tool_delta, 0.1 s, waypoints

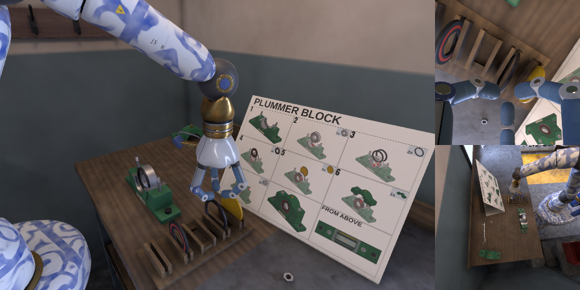R 2 337 444, 0 100 -1, 78 0 62, 19, tips 0 -18 132, 15 9 133, -15 9 132. Base. Camera 1292, 0 43 90, 100 -1 0

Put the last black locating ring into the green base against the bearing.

R503500517500500500501t500500500i500500500m500500500
